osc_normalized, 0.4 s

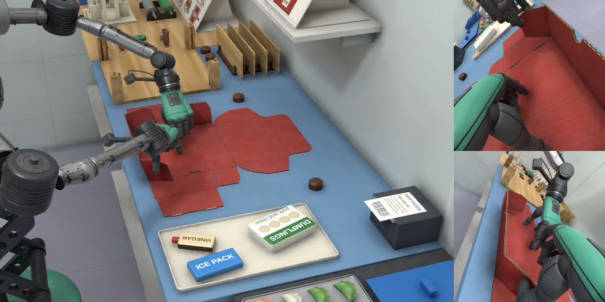R 473 -126 70, 11 29 -95, 29 91 31, 34, tips 15 13 110, 15 81 110, 6 44 74, -10 40 66, -21 39 60. L 547 29 15, 1 -1 -100, -8 100 -1, 63, tips 15 8 124, 15 -96 126, 6 -44 73, -10 -40 65, -21 -39 59. Base. Camera 236 -1527 975, 24 81 -53, 96 -29 -1

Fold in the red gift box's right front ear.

[0.007, 0.217, 0.035, -0.001, 0.000, 0.373, 0.30, 0.000, 0.000, 0.000, 0.000, 0.000, 0.000, 0.000, 0.000, 0.000, 0.000, 0.000, 0.000, 0.000, 0.000, 0.000, 0.000, 0.000, 0.000, 0.000, 0.000, 0.000, -0.32, 0.000, 0.000, 0.000, 0.000, 0.000, 0.000, 0.000, 0.000, 0.000, 0.000, 0.000, 0.000, 0.000, 0.000, 0.000, 0.000, 0.000, 0.000]
